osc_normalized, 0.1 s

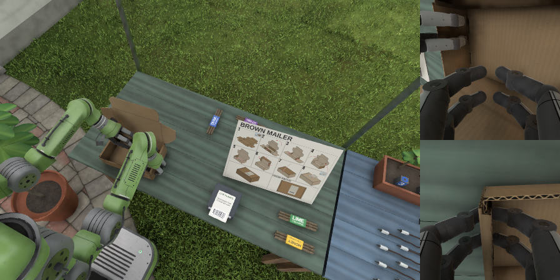R 490 -152 36, -1 0 -100, -9 100 0, 3, tips 18 -12 142, 18 7 142, -18 8 142, -18 -11 143. L 532 -9 98, 9 -60 -80, -11 79 -60, 9, tips 18 13 146, 18 -12 146, -18 -12 146, -18 12 145. Base. Camera 201 -523 1079, 45 17 -88, 42 -91 3

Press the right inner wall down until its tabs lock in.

[0.000, 0.000, 0.000, 0.000, 0.000, 0.000, 1.00, 0.000, 0.007, -0.007, 0.000, 0.000, 0.000, 0.000, 0.000, 0.000, 0.000, 0.005, -0.006, 0.041, -0.111, -0.053, -0.144, -0.022, 0.032, 0.80, 0.000, 0.000, 0.000, 0.000, 0.000, 0.000, 0.000, 0.000, 0.000, 0.000, 0.000, 0.000, 0.000, 0.000, 0.000]
